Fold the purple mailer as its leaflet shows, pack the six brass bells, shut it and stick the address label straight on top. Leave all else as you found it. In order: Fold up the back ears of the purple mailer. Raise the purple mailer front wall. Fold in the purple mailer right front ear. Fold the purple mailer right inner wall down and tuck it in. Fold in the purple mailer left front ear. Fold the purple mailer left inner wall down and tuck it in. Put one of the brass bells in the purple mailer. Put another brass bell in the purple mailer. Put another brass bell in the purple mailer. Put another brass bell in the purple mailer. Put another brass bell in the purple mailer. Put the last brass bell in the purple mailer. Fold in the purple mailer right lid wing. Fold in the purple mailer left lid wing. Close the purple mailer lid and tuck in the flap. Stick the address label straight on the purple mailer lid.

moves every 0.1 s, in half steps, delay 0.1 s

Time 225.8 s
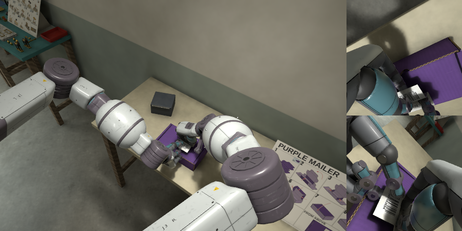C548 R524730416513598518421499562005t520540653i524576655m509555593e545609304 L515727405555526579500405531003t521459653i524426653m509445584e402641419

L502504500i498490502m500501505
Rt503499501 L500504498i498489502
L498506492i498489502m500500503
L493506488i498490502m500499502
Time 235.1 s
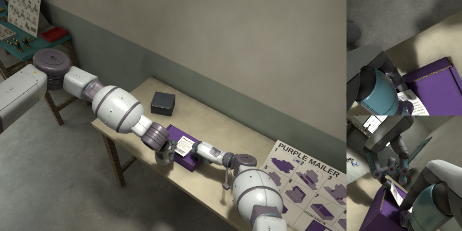C548 R532732398462581544430443544000t518551647i526561653m509555581e558650270 L508727403550554568517417554008t521462653i523422654m509445593e396633422

Rt503504498i505488495m500500497 L504500508
Rt502497501i504496499m500501497
Rt502490503i503503502m500501497
Rt501488503i497507503m500501498
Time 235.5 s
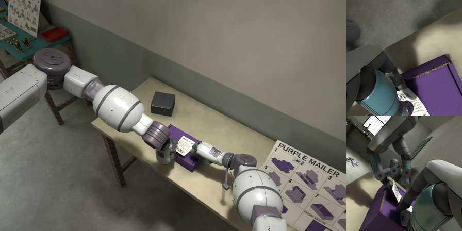C548 R532732398462581544430443544000t519551646i531560653m509555578e558650270 L508727404550554568517417554008t521462653i523422654m509445593e396633422

Rt502501499i500492496m500500503
Rt503515494i503475487
Rt504520492i504472484
Rt504515494i505481488m500501498 L502500498
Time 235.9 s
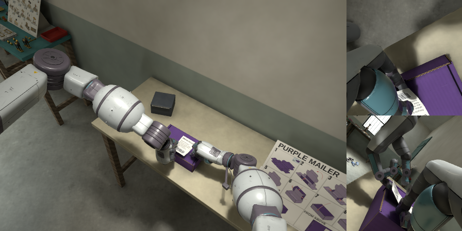C548 R532732398462581544430443544000t517550646i526558653m509556580e558650270 L508727404550554568517417554008t521462653i523422654m509445593e396633422

Rt505507497i506489494m500501497
Rt504500500i505495498m500501497
Rt502492503i501502502m500501497
Rt500485505i494511504m500501497
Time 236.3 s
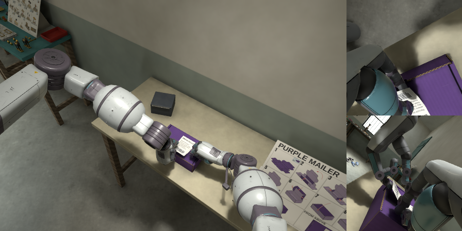C548 R532732398461581544431443544000t519553645i535556651m509557577e558650270 L508727404550554568517417554008t521462653i523422654m509445593e396633422

Ri496509503m500499502
Rt501492504i498501501m500497507 Lt500498500
Rt502496503i499496499m500497509 Lt500495500i500503500
Rt502498503i499493498m500499507
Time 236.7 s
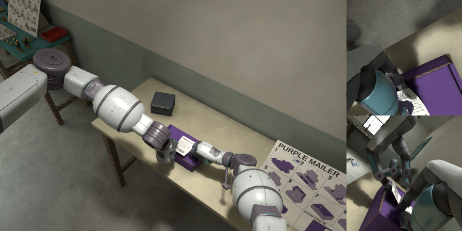C548 R532732398461581544430443544000t519548647i529566656m509556578e558650270 L508727404550554568517417554008t521462653i523422654m509445593e396633422

Rt502499503i499493498m500500504 Lt500496500i500503500
Rt503500502i500494497m500500502 Lt500496500i500504500
Rt503501502i500492497 Lt500496500
Rt503501501i501491497 Lt500496500i500504500
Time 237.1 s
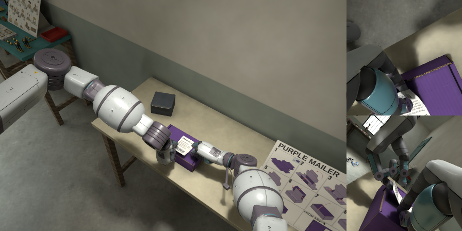C548 R532732398462581545430443544000t519551648i527562655m509555585e558650270 L508727404550554568517417554001t521456653i524425655m509445593e396633422

R500500502 Lt500496500i500504500
Rt502501500i501489496 Lt500496500i501504500
Rt502503499i501489496 Lt500496500i501504500
R500504500t502504498i501489495m500500499 Lt500497500i501504500
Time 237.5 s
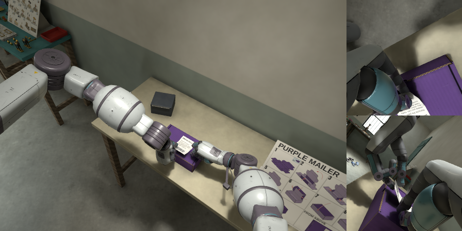C548 R532732398462581544430443544000t519550649i528562655m509554586e558649270 L508727404550554568517417554000t522451653i525431655m509445593e396633422

Ri501489495 Lt500501500i500504500
Rt502501499i500493497m500500496 Lt500496499i500503499
R498506502t501493502i498501501 Lt501491497i501507497m500500496
R498508502500502500500t500490503i496505502m500500496 Lt501492497i501504498
